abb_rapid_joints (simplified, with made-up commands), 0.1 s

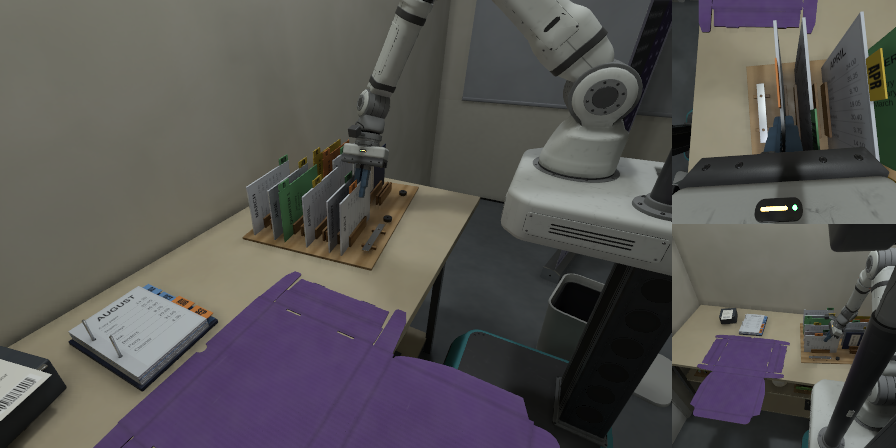R joints -7 42 116 52 33 -136, 517 153 129, -4 42 -91, 99 12 1, 4. Torso joints 596. Base. Camera 125 904 535, 46 -73 -51, -86 -51 -3
MoveAbsJ [-7.3,41.8,115.9,51.7,32.6,-136.4], v10, fine, tool0;
g_MoveTo 3.7;
Set_torso [596.2];
Set_base [0.0,0.0,0.0];

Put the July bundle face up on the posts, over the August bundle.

MoveAbsJ [-7.3,40.8,116.1,50.7,33.1,-135.2], v40, fine, tool0;
g_MoveTo 0.5;
